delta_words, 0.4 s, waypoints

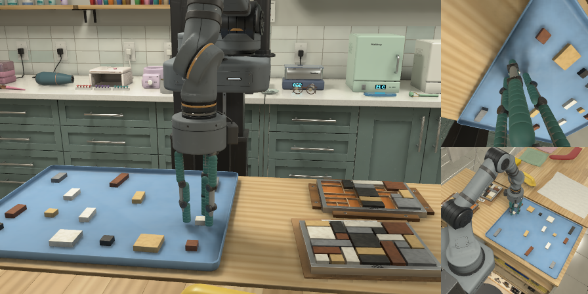R -41 381 776, -1 100 0, -33 0 -94, 38. Base. Camera 406, 0 30 95, 100 0 0

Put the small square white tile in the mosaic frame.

R down 1 tipaway 0 close 38 B500500500
